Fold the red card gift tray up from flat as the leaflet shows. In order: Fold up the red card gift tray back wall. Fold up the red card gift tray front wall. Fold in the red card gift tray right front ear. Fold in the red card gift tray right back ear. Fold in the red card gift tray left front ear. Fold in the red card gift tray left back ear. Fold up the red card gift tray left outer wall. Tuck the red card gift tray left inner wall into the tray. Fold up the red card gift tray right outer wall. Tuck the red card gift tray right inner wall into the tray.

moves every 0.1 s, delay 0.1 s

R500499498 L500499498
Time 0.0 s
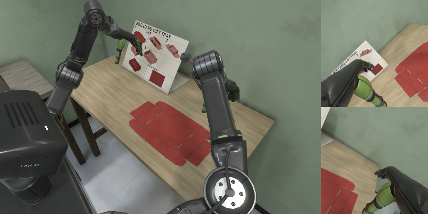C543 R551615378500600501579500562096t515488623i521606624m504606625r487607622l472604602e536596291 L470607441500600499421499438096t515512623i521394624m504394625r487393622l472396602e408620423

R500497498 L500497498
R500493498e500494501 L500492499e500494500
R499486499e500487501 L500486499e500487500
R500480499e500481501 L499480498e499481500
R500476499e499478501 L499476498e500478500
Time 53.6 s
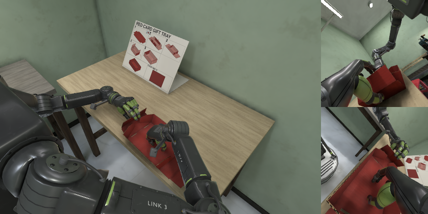C543 R500674375510599511426500568041t515519624i522570623m506581625r490541565l479540558e529617283 L475661399562552442462585536067t515495624i523414625m506413625r490460566l478461559e372649408

L507493493499500499500
L505497495t500490500i500504500m500504500r500500499
L502500498501500501500r500499498l501500499
L500502500502500502500t500490500i500504500l501500498
L500502500502500502500t500492500i500504500m500503500r500500498
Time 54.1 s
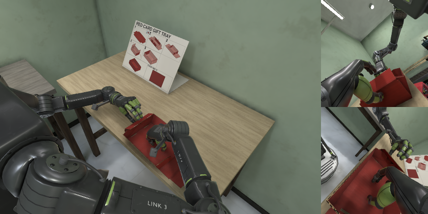C543 R500674375510599511426500568041t515519624i522570623m506581625r490541565l479540558e529617283 L477659397563551441463586535059t515491624i523417625m506416625r490460565l479461559e373649408

L500502500501500502500t500493500i500504500m500504500
L500502500501500502500t500493500i500504500m500504500
L499503501t501493500i500504500m500504500
L499503501502500501500t501494500i500504500m500504500
L499503501502500502500t501494499i500504500m500504500
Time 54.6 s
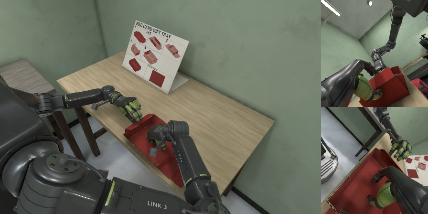C543 R500674375510599511426500568041t515519624i522570623m506581625r490541565l479540558e529617283 L477661397561555442460584537046t515483624i523423625m506421625r490460563l479461557e372648409

L500502500502500502500t500494499i500504500m500504500
L500501500t500494499i500504499m500504499
Lt500495499m500504499
Lt501495500i500503500m500503500
Lr500499499l500499499
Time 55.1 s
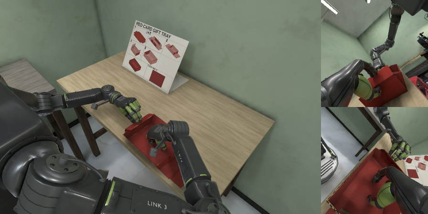C543 R500674375510599511426500568041t515519624i522570623m506581625r490541565l479540558e529617283 L476662397560558444458582540033t515477624i523429624m506429624r490460563l479461557e372648409

Lt500495499i500502500m500502500
Lt500503501i500498501m500499501r500500502l500500502
Lr500501503l500500502
Lr499500502
Lt500502500r500500501l500500501
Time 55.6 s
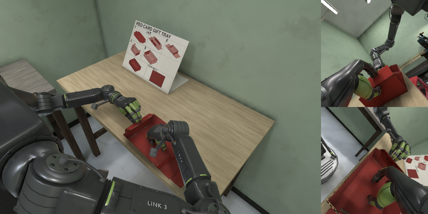C543 R500674375510599511426500568041t515519624i522570623m506581625r490541565l479540558e529617283 L476662397560557444458582540034t515478625i523429626m506429625r491460565l479460558e372648409

Lr500500501
hold
L500502501503500504500t501493499i500504499m500503499
L501506502509500510500t501490499i500506499m500504499r500500498l500500499
L501508502513500514500i500505499l500500498
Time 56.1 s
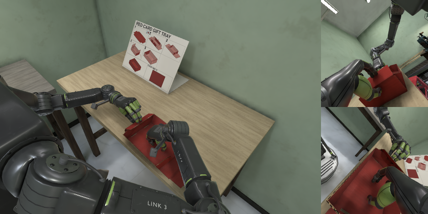C543 R500674375510599511426500568041t515519624i522570623m506581625r490541565l479540558e529617283 L476663398557562446455579542031t515476624i523431625m506430625r490460566l479460559e371646411

L501508501516499516500t500494499i500505499m500503499r500500497e498479522
L500509500516500516500t499504501i500501500m500500501r500500502l500500501e500477522
L500510501515500516500t499505501r500500502
L500509501511500512500m500501501
Lm500503500
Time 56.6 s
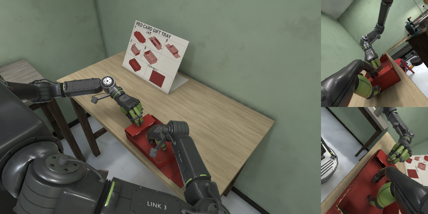C543 R500674375510599511426500568041t515519624i522570623m506581625r490541565l479540558e529617283 L476667399537586466437550560030t515474625i524430626m507429626r490460566l478460559e372635421

L499506501
hold
Lm499505499
L500504498m499506499
L503501495i500503500m499507499
L505501493502500504500i500503500
